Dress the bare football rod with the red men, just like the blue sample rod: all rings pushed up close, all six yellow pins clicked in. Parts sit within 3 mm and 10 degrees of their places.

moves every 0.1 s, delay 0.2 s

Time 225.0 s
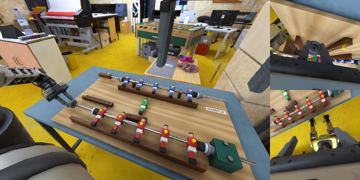C538 R524521285500600500586500448110e581478242 L411608349567571477533500594028e393536300 E533539

L531499488e494500489
L533499488e495501489
L532499488e496502491
L532499488
L533499487
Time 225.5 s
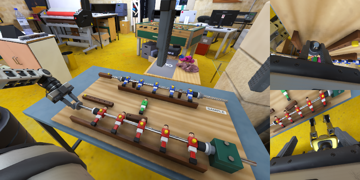C538 R524520285500600500586500448110e581478241 L422608345566572478532500595028e389535293 E533539

L533499487
L532499488
L528499489
L525499490
L522499491
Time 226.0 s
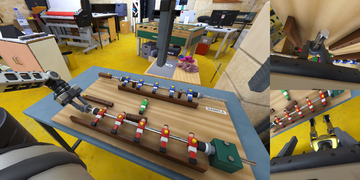C538 R524520285500600500586500448110e581478241 L435608341566572478532500595028e387535290 E533539

L520499492
L518499493
L517499493
L517499493
hold
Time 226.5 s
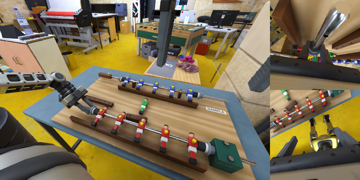C538 R524520285500600500586500448110e581478241 L443608338566572478532499595028e387535289 E533539

hold
L510499495
L505499497
L503499498
L502499499499501498511
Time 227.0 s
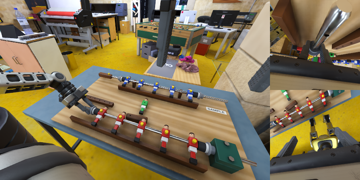C538 R524520285500600500586500448110e581478241 L443608338565573479532499595028e387535289 E533539

hold
hold
hold
hold
hold
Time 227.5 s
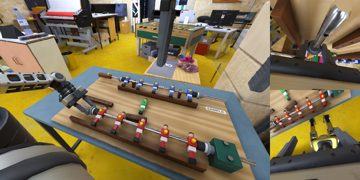C538 R524520285500600500586500448110e581478242 L442608338566571478533499595039e387535290 E533539

L501495500
L500490500
L500486499
L502482499
L509474499500500503500
L518469498501499506500e497500491
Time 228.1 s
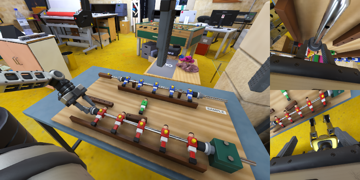C538 R524520285500600500586500448110e581478242 L443604338567571477533500594039e386534288 E533539

L531475497504498511500e499501498
L541484495506498515506e504500511
L547492495506498518500
L548498494506497519500
L547502494506497519500
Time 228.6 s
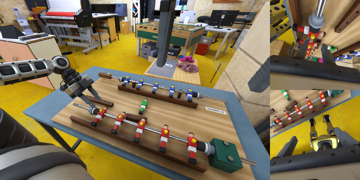C538 R524521285500600500586500448110e581478242 L456591337555582482531500595044e386534288 E533539

L547506494506497519500
L546511495506496519500
L545515495506496519500e557500553
L541520495505497517500
L535524496504498514500
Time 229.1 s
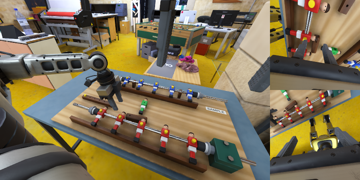C538 R524520285500600500586500448110e581478242 L482593334521597494526500596045e403534313 E533539

L522525496502499508500
L510520498501499503500
L503511499
hold
hold
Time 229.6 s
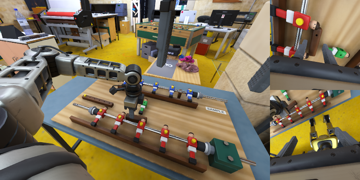C538 R524521285500600500586500448110e581478242 L497605332500600500523500597045e427537329 E533539

hold
L500509501
L500517501500499500500
L500520500
L500517500
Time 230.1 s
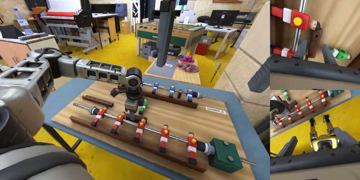C538 R524521285500600500586500448110e581478242 L498609333500600500523500597045e427538329 E533539

L500512500
L500508500
L500505499
L501503500
hold
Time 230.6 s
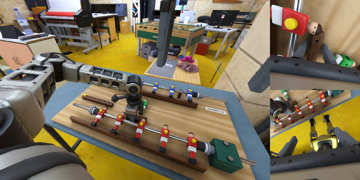C538 R524521285500600500586500448110e581478242 L498616332500600500522500598045e428542329 E533539

L500501500
L500500500500500500460
L500500500500500500460
L500500500500500500471
hold
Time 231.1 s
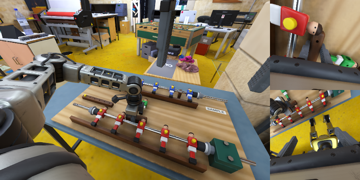C538 R524521285500600500586500448110e581478242 L498617332500600500522500598029e429542329 E533539

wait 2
L504496502
L508492504
L507486503e506491503
L503481501
L500479500
L499479500
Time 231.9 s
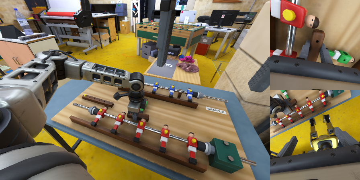C538 R524520285500600500586500448110e581477241 L500612334500600500522500598029e430540330 E533539

L498477500
L494473501500502500500
L479472505500510500500
L465475508500520500500
L461482508500528500500
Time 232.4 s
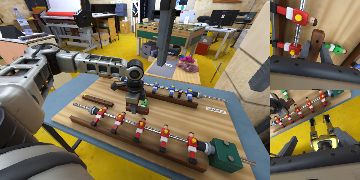C538 R524520285500600500586500448110e581478241 L498598334500600500525500597029e427535329 E533539

L463489508500532500500
L466493507500535501500
L467494507500536501500
L467495507500536501500
L467497507500536500500
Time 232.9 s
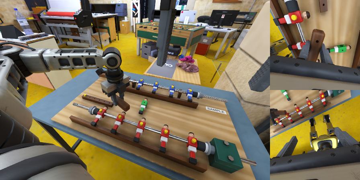C538 R524520285500600500586500448110e581478242 L478591338500600500574500568029e410533319 E533539

L467498507500536500500
L466498508500535500500
L466499508500536501500
L467500507500536501500
L467500507500536500500
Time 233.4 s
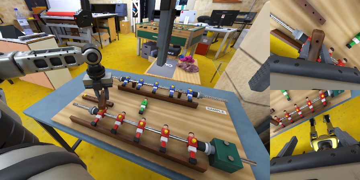C538 R524520285500600500586500448110e581478242 L459589342501600500600499507029e397533307 E533539

L467500507500536500500
L467501507500536501500
L467501507500536501500
Re500499500 L467502508500536500500e491504484
L467503508500536500500
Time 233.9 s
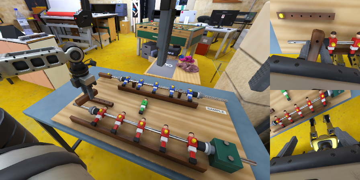C538 R524520285500600500586500448110e581478242 L440589345500600500581500442029e389533295 E533539

L467504507500536500500
L467505506500536501500
L467505507500536500500
L466506508500536500500
L464509508501535500500e498503491
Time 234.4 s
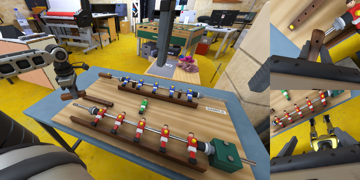C538 R524520285500600500586500448110e581478242 L422592349500600500527500404029e386535287 E533539

L462514508501533500500
L465524508500525500500
L471532506500516501500
L484529504500508501500
L495522501
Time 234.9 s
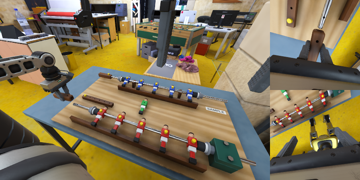C538 R524521285500600500586500448110e581478242 L402601352501600499472500404029e384535284 E533539

L500512500
hold
hold
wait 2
L505500498500500499500
L510500497
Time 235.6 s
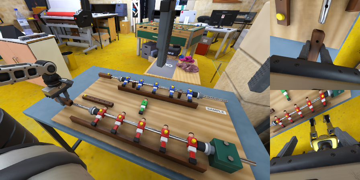C538 R524521285500600500586500448110e581478241 L399609353500600499467499405029e385535285 E533539

L512499496500500499500
L513499496
L517500494
L521500492
L521500492
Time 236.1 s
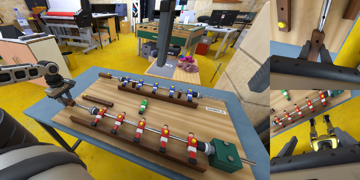C538 R524521285500600500586500448110e581478242 L404609351501600500467500405029e385535285 E533539

L518500493e501503500
L513500495
L508500497
L504500499
L503500499
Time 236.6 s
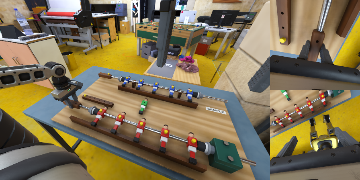C538 R524521285500600500586500448110e581478242 L415609348501600500467500405029e385535285 E533539

hold
hold
L501500500500500500510
hold
hold
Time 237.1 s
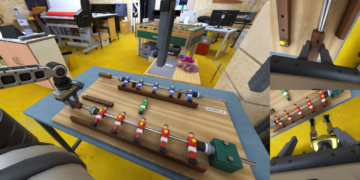C538 R524520285500600500586500448110e581478242 L416609348501600500467500406029e385535285 E533539

hold
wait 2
L500494500
L500486500
L500480500
L500478502500498500500
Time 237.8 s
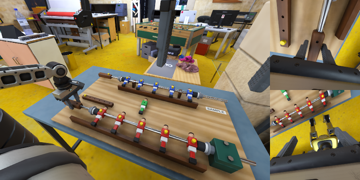C538 R524520285500600500586500448110e581478241 L416608347501600499467500406039e385535285 E533539

L501482509500487500500
L503488517500475500500
L504495520500469500500
L503500519500466500487
L503503518500465501500
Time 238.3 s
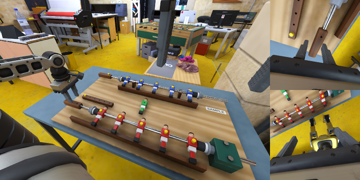C538 R524520285500600500586500448110e581478242 L417598351501600500486500401039e386534287 E533539

L503505518500465501500
L503507518500465500500
L503508517500465500500
L503509517500465500500
L503510516500465500500
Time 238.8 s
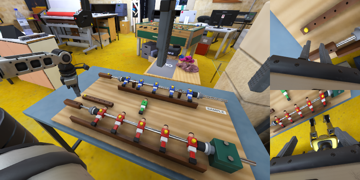C538 R524520285500600500586500448110e581478241 L418600362501600500550500413026e390534296 E533539

L502512514500467500500
L502513512500471501500
L501514509500481500500
L501514505500491500500
L501511502
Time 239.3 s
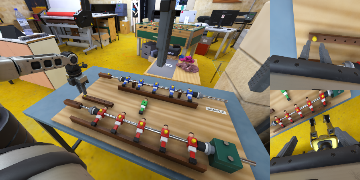C538 R524520285500600500586500448110e581478241 L419606370500600500592500460026e395535304 E533539

L500507500
L500504500
L500503500
L500502500
hold
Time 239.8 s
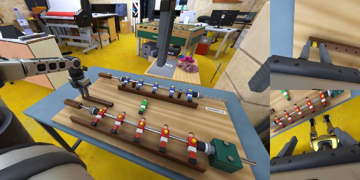C538 R524520285500600500586500448110e581478242 L419611371500600500595500467026e397536306 E533539

hold
L500500500500500500474
hold
hold
hold
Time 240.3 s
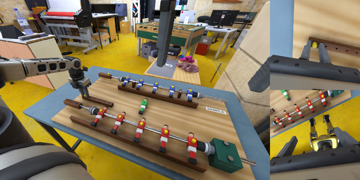C538 R524520285500600500586500448110e581478242 L419612371500600500594500467013e397536306 E533539

hold
hold
L500495500
L500491500
L500488500
L500485499
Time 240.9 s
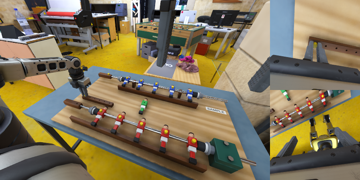C538 R524520285500600500586500448110e581478241 L419610371500600500594500467011e397536306 E533539

L500478494
L500472487
L501471474
L501474462
L501481456
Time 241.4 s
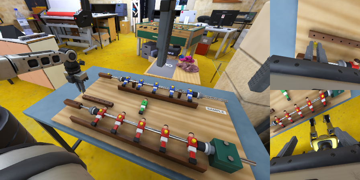C538 R524520285500600500586500448110e581478241 L420599367500600500594500467011e394534302 E533539

L502490456
L502501467
L501509481
L500508492
hold
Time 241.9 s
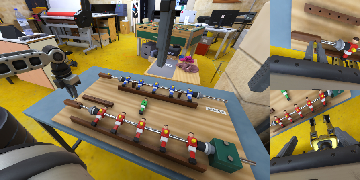C538 R524520285500600500586500448110e581478242 L421593347500600501594500467011e385532285 E533539

hold
hold
L500505500
L500509500e499504502
L500512500
L500512501
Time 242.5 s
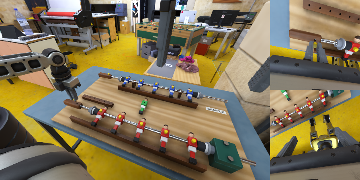C538 R524521285500600500586500448110e581478242 L421595346500600500594500467011e385532284 E533539

L500513500
L500514500
L500514500
L500514500
L500511499
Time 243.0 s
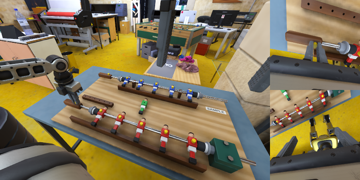C538 R524520285500600500586500448110e581478242 L421601346500600500594500467011e385533285 E533539

hold
hold
hold
L500506499
L500502499
L500500499
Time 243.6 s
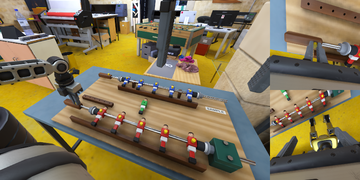C538 R524521285500600500586500448110e581478242 L421602346500600501594501467011e385533286 E533539

L500499500499500500513
hold
hold
hold
hold
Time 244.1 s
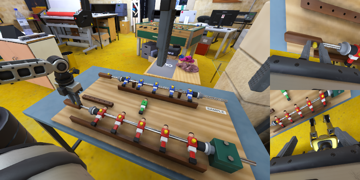C538 R524520285500600500586500448110e581478241 L421602346500600500594500467024e385533285 E533539

hold
L500492500
L500482499
L500471497
L499463495500500500540
L496460489500500500540e495503489
L493461483500500500540e495505485
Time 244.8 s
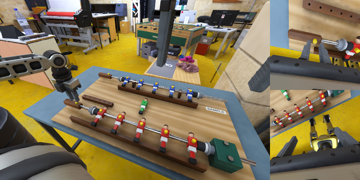C538 R524520285500600500586500448110e581478241 L421594345500600500594500467024e384533284 E533539

L491464478500500500540
L491468476500500500528
Re500500500 L492476480e496492482
L494485485e498489486
L498493492e499494493
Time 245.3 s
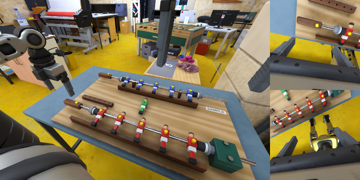C538 R524521285500600500586500448110e581478242 L417573336500600501594500467110e382534275 E533539

Le500498499
hold
hold
hold
hold
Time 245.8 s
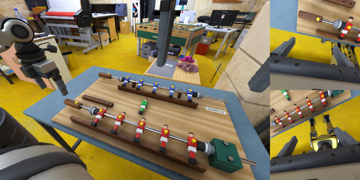C538 R524521285500600500586500448110e581478241 L416569331500600500594500467110e381531270 E533539

hold
hold
hold
hold
hold
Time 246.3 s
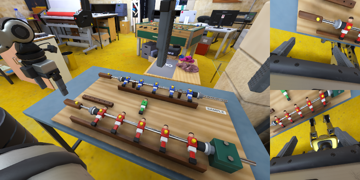C538 R524521285500600500586500448110e581478242 L416569332500600500594500467110e381531271 E533539

hold
hold
hold
hold
hold
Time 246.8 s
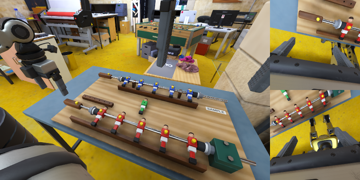C538 R524521285500600500586500448110e581478242 L416569332500600500594500467110e381531271 E533539

done
